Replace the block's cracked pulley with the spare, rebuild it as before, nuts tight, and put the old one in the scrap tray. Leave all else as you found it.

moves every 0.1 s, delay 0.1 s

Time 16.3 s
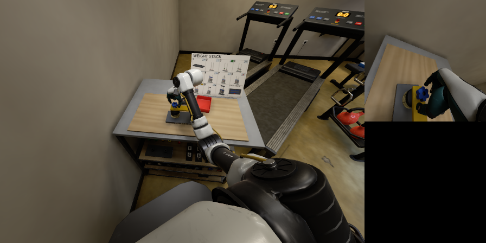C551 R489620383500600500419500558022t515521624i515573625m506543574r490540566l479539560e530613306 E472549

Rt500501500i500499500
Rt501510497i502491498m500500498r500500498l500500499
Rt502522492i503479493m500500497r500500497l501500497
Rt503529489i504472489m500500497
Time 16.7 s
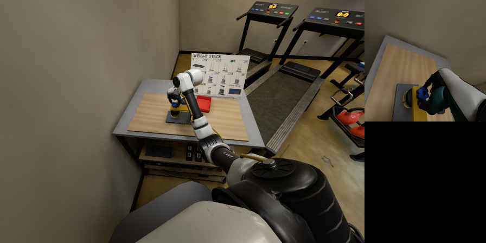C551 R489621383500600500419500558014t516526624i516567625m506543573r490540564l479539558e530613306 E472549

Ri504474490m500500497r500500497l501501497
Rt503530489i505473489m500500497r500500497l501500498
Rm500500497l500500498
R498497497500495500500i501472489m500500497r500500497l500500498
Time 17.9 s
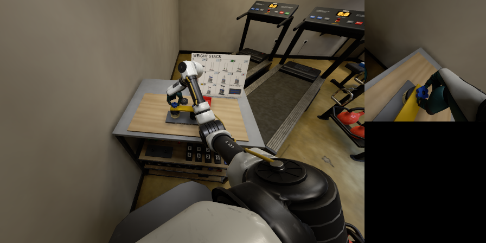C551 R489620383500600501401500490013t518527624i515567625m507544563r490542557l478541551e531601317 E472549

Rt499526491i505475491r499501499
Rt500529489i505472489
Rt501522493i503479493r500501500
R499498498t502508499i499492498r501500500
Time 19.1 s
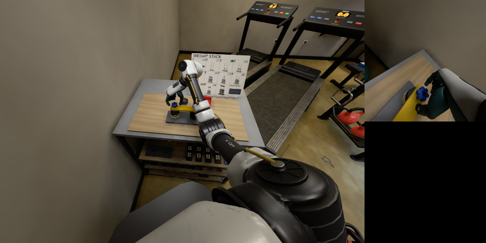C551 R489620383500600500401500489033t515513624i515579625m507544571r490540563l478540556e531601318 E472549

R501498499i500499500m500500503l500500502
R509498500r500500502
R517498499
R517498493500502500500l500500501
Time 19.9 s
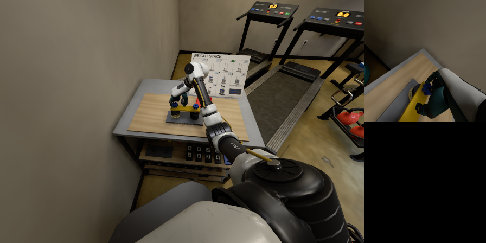C551 R497620379500600500400500494035t515515624i515585625m507544574r490540566l478540558e541605315 E472549

R512498497500505500500i501487500
R510498504500506500500i500488499
R508499508500506500500
R504499512500506500500
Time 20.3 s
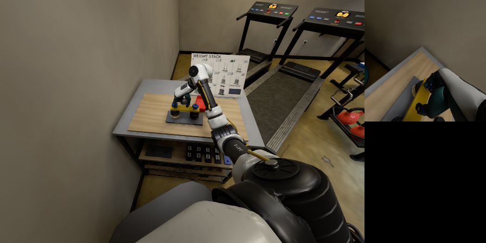C551 R500620380500600500400500501028t515515624i517573625m507544574r490540566l479539559e545605314 E472549

R501498513500505499500t500501500i499499500
R497498514500506499500i498503500
R493498512500506500500i498506501
R490499509500506500500i498508501
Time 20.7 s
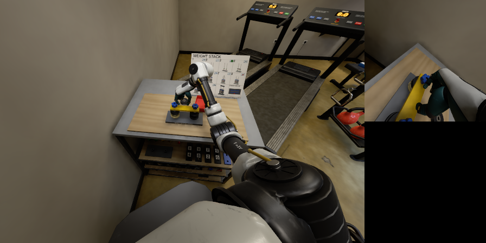C551 R500620385500600500400500508026t515515624i516568624m507544574r490540566l479539559e542603316 E472549

R488499505501505500500i498510501
R487499499501505500500i498511501
R487499494500505500500i499512501
R488498488500505500500i500512501
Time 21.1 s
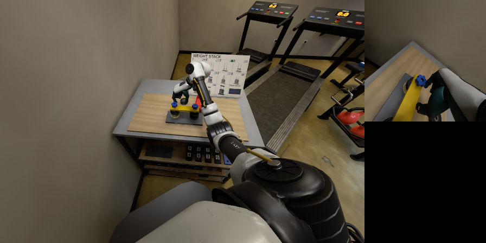C551 R497620386500600500401500516029t515516624i514576625m507544574r490540566l479539559e539604315 E472549

R489498483500505500500i500509500
R493498480500505500500i502503500
R497498479500504500500i502499500
R501498481500504500500i503495500
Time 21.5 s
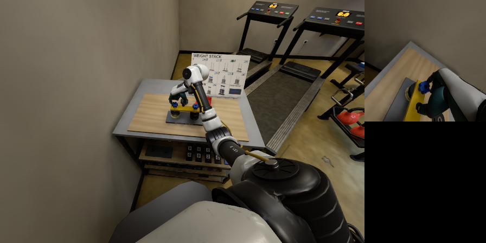C551 R494620380500600500403500523035t515516624i513588625m507544574r490540566l479539559e540609311 E472549

R505499484500505500500i503492500
R507499489499505500500i502490500
R509499492499505500500i501490500
R510498498500505500500i500489500
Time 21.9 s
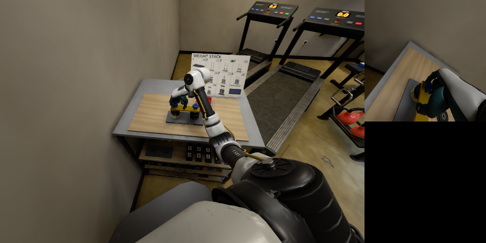C551 R496620376500600500404500529033t515516624i516584625m507544574r490540566l479539559e544612308 E472549

R511498503500505500500i500489500
R510498509500506500500
R508499513500506500500i499494499
R504499515501506500500i498499499
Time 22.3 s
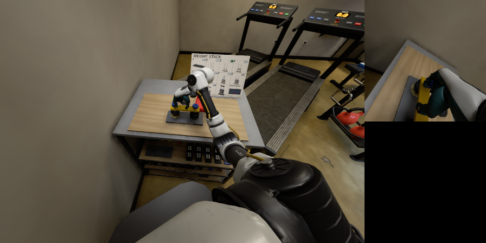C551 R500620379500600500406500535026t515516624i518571625m507544574r490540566l479539559e547611309 E472549

R499499515501506499500i498503500
R495499513500506499500i497506501
R491499509500506500500i497509501
R488499504500506500500i497511501
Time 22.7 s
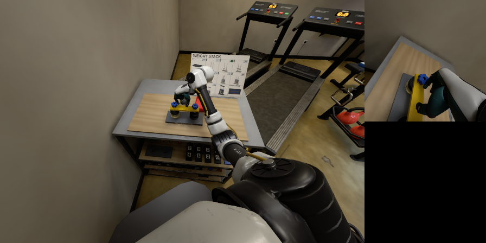C551 R499620383500600500409500542026t515516624i515570625m507544574r490540566l479539559e543610310 E472549

R486499500500506500500i498511501
R485499494500505500500i499512501
R485499489500505500500i500510500
R487498483500504500500
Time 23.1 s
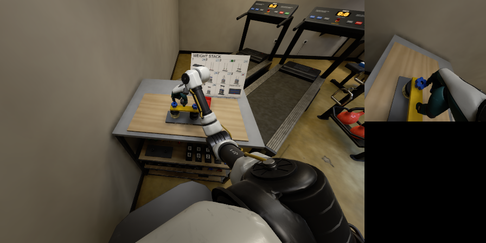C551 R495620382500600500413500549032t515516624i513583625m507544574r490540566l479539559e538612308 E472549

R490498481500504500500i502501500
R495497481500505500500i502497500
R499498482500505500500i503493500
R503498485500505500500i502491500
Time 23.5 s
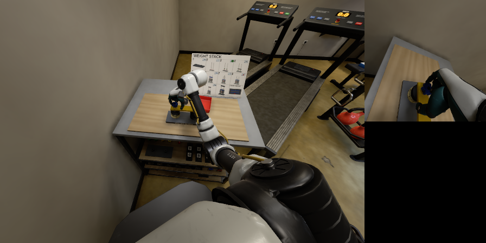C551 R493619376500600500416500555035t515516624i514588625m507544574r490540566l479539559e537616303 E472549

R506499488500505500500i502489500
R509498493500505500500i501488500
R511499498500505500500i500488500
R512498504500506500500i499489500
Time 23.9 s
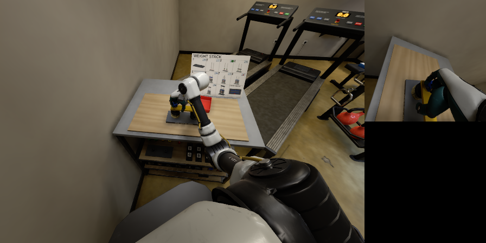C551 R496619374500600500420500559031t515516624i517579625m507544574r490540566l479539559e540617302 E472549

R512499509500506500500
R510499512500506499500
R506499514500506499500i498503500
R500499513500506500500i498505500
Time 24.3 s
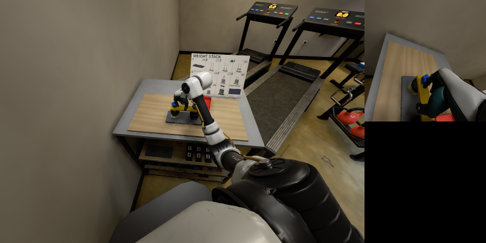C551 R499619378500600500424500565026t515516624i516569625m507544574r490540566l479539559e542616303 E472549

R496499512500506500500i497507500
R492499508500505500500i497510501
R488499504500505500500i498511501
R485499500500505500500i499511501
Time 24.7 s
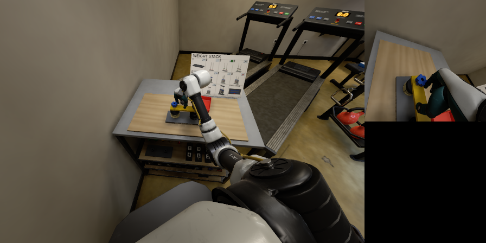C551 R498619381500600500429500570028t515516624i514573625m507544574r490540566l479539559e537615304 E472549

R483499495500505500500i500510500
R483498490500505500500
R484498485500505500500
R488498483500505500500i502498500
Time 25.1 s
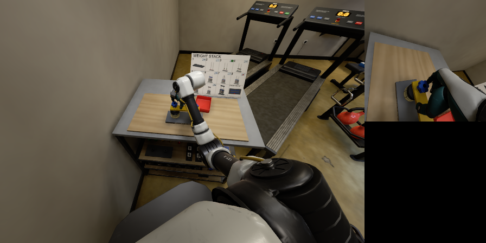C551 R492619379500600500435500576034t515516624i512587625m507544574r490540566l479539559e529617301 E472549

R492498482500505500500i503494501
R497498484500505500500i503491501
R502498486500505500500i502489500
R506499490500505499500i501489500
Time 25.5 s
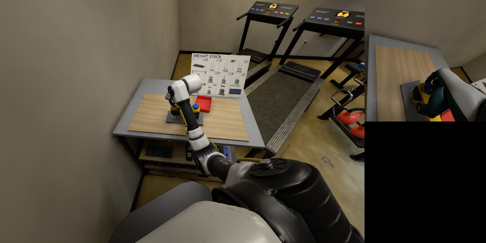C551 R491619374500600500440500580034t515516624i516585626m507544574r490540566l479539559e526620296 E472549

R509499493500505499500i500488499
R512499498500505499500i499489499
R515499503500506500500i499491499
R514499508500506500500i498497500
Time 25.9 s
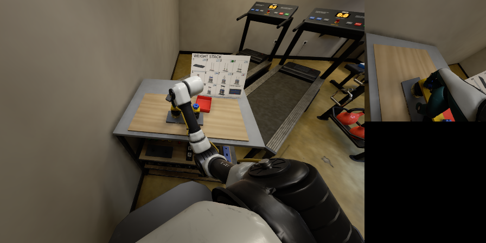C551 R495619373500600500445500583027t515516624i518571625m507544574r490540566l479539559e529621296 E472549

R512499511500506500500i498502500
R507499512500506499500i497506501
R502499512500506499500i497509501
R496499510500505500500i498510501
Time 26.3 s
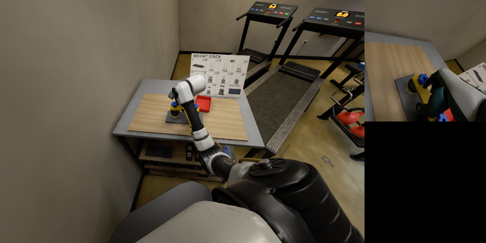C551 R498619377500600500451500587026t515516624i515570625m507544574r490540566l479539559e530619298 E472549

R491499508500505500500i498510501
R487498504500505500500i499510500
R484498501500505500500i500509500
R481498496500505500500i501507500
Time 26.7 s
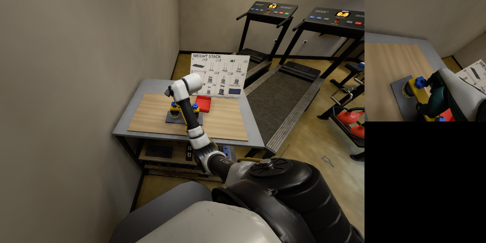C551 R495619379501600500458500591032t515516624i513581625m507544574r490540566l479539559e524618298 E472549

R481498495500505500500
R485498503i502499500
R491498513i503495500
R497498513i502494500
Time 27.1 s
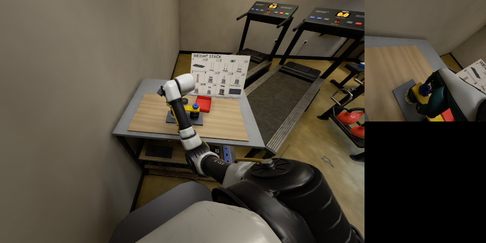C551 R490619381501600500462501592033t515516624i515583625m507544574r490540566l479539559e518617298 E472549

hold
R500498500i500497500
hold
hold
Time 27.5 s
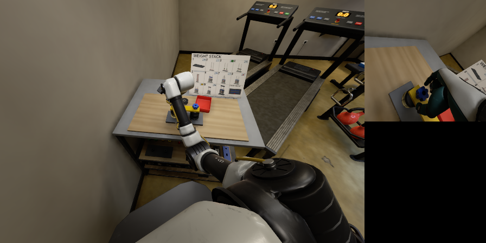C551 R490619383501600500462501592031t515516624i515579625m507544574r490540566l479539559e518616299 E472549

hold
R499498499501502500500t500505500i500495500
R499498499501504500500t500511500i500488500
R499499498500504500500t500511500
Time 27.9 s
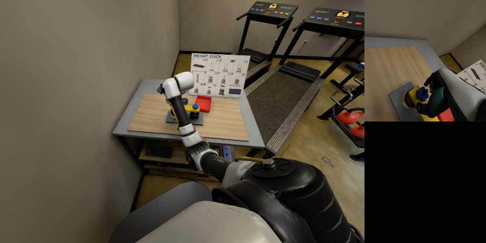C551 R489619383500600500464500593024t515520624i515574625m507544574r490540566l479539559e517616299 E472549

Rt500511500i500489500
R500498499t500500499i500499500
R500498499500497500500t501505498i501494498m500500498r500501498l500500499
R500499499500482500500t501510497i502489497m500500497r500500497l501500497
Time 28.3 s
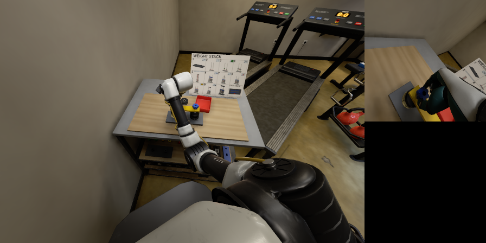C551 R489619383500600500465500593017t515524624i515568625m507544574r490540566l479539559e517616299 E472549

R500499499500465500500t501512497i502488497m500500497
R500498499500455500500t501514497i502487497m500500497r500500497
R500498498500452500500m500500497r500500497l501500498
R499498498500452500500t500513497i501488497m500500497l500500498
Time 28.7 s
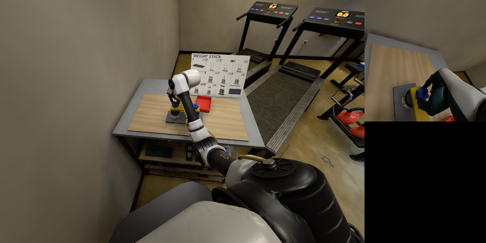C551 R489619383501600500421501562015t516526624i516567625m507544570r490540562l479539556e529613306 E472549

R499498498500455501500m500500497r500500497l500500498
R499497498499470501500m500500497l500500498
R500496499
R499496499500498500500t500510498i501489497m500500497r500501497l500501498
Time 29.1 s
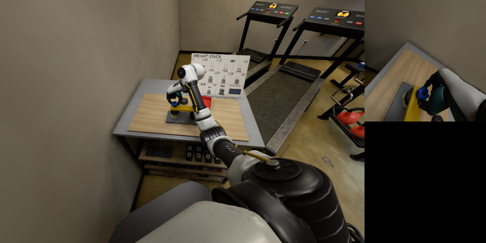C551 R489619383500600500403500524015t515526624i515567625m507544566r490540559l479539554e533607313 E472549

Rt500506499i501494499m500500497
Rt500504499i501495499m500501498l500501499
Rm500501500r500502500l500501500
hold
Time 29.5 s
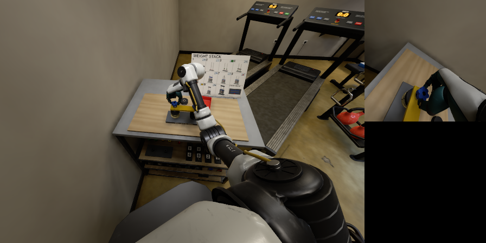C551 R489618383500600500403500523016t515525624i516568625m507544564r490541557l478541552e533607313 E472549

R500498498i500495499m500500501
R500498498
R500492498
R499482497500501500500
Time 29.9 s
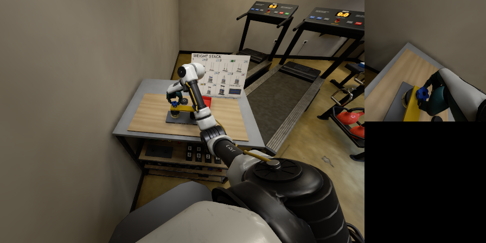C551 R489618383500600500403500523016t515525624i515568625m507544564r490542558l478541552e533606313 E472549

R498477492
R497483485500502500500
R496499475500502500500
R495517468500503500500
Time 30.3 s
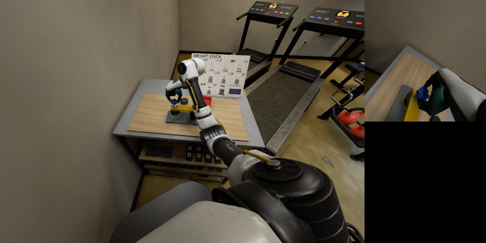C551 R489612378500600500403500526016t515525624i515568625m507544564r490542558l478541552e533608312 E472549

R495532466500503500500
R495540467500504500500t501507499i501493499
R495544471500504500500t501506499i501495499
R496547475499504500500
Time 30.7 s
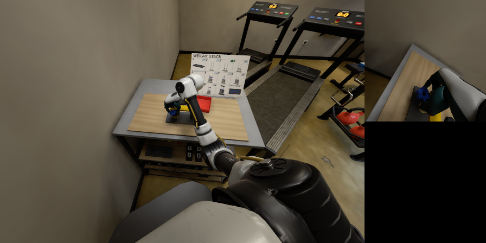C551 R487628366500600500405500531016t515525624i515568625m507544564r490542558l478541552e534620297 E472549

R497545481500503500500
R498542487500503500500t500505499
R498535492
R499524496
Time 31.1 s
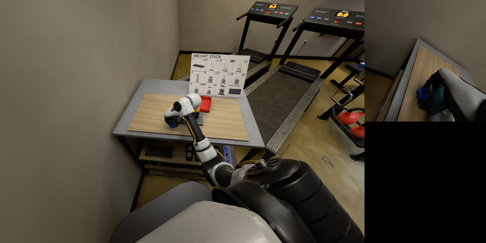C551 R486645360500600500406500535016t515525624i515568625m507544564r490542558l478541552e535626286 E472549

R500512498
R500504499
hold
hold
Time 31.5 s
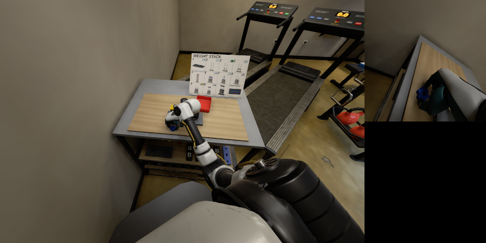C551 R486649360500600500406500535017t515524624i515568626m507544564r490542558l478541552e535627285 E472549

Rt500503500i500497500
Rt500501500i500500501
Rt500498500i500502500
Rt500496500i500504500
Rt500491500i500510499m500499502r500500502l500500502
Rm500499505r500500503l500500503
Rt500495500i500506500m500499507r500500504l500499503
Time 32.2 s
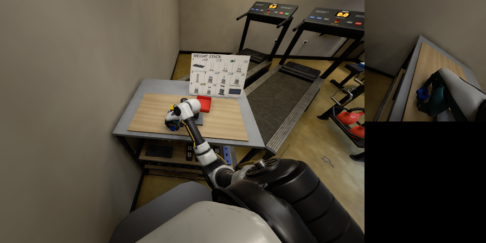C551 R486649360500600500406500535028t515517624i515577625m507544567r490542559l478541554e535627285 E472549

Rm500500506r499500503l500500503
Rm499500505l501498503
R499498499r500500502l501499503
Rr500500502l501499503
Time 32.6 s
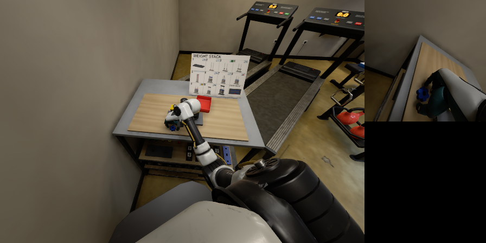C551 R486649360500600500406500534031t515515624i515579626m506543574r490542563l479539558e535627285 E472549

hold
R499492499500501500500r500499501
R499481499500502500500r500499501
R500471499501506500500
R502469500501512500500r500499501
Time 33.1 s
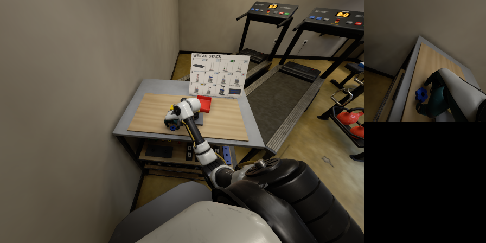C551 R486644360500600500407500536031t515515624i515579626m506543574r490541565l479539560e534626286 E472549

R504470501500517500500
R507472503500519500500r500499501
R510473505500519499500
R512474506500519499500
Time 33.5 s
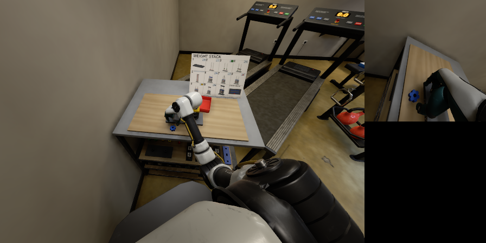C551 R488633361500600500418500557031t515515624i515579626m506543574r490540566l479539560e532626286 E472549

R514474508500520500500
R516476509500520500500
R518479510500519500500
R519480510500519500500
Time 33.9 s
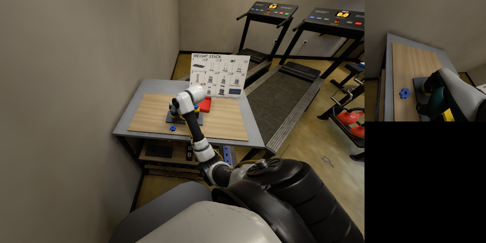C551 R494624365500600500436500577031t515515624i515579626m506543574r490540566l479539560e532624290 E472549

R520482510500519500500
R520482511500519499500
R521484512500520499500
R521485512500520499500
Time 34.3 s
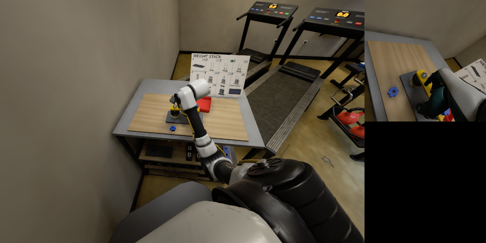C551 R502617370500600500458500591031t515515624i515579626m506543574r490540566l479539560e534622295 E472549

R523486512501520500500
R523486512501519500500
R523488512500519500500
R522489512500519499500
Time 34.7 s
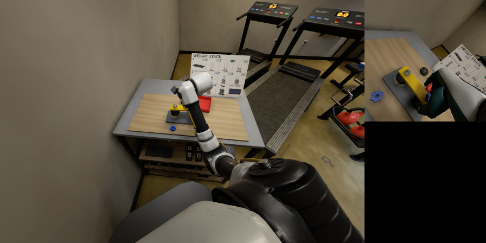C551 R512612375500600500484500599031t515515624i515579626m506543574r490540566l479539560e537619299 E472549

R521490511500518499500
R517492509500514499500
R511495506500509500500
hold
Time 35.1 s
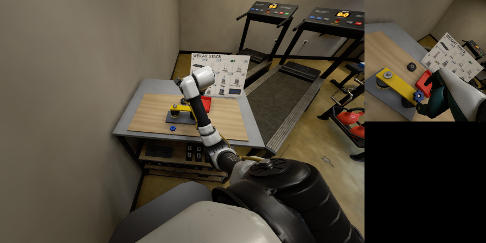C551 R519609380500600500507500600031t515515624i515579626m506543574r490540566l479539560e538616303 E472549

hold
R499498498
hold
R499500498
R500510499500501500500
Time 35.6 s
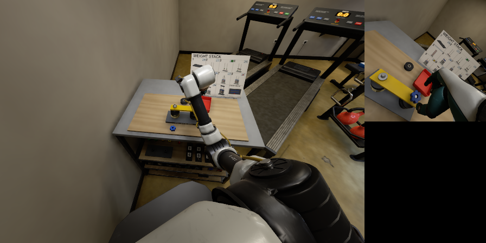C551 R520609380500600500508500600031t515515624i515579626m506543574r490540566l479539560e539616303 E472549

R500522499
R500527499
R499522498
R499512498
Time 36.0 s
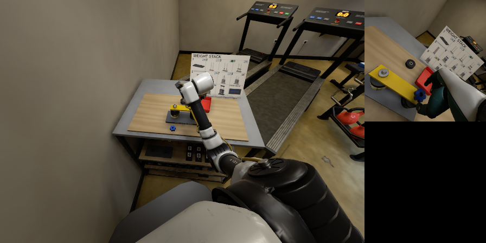C551 R520619380500600500509500600031t515515624i515579626m506543574r490540566l479539560e540620298 E472549

R499504498
hold
hold
R500498499
Rt500512500i500488500
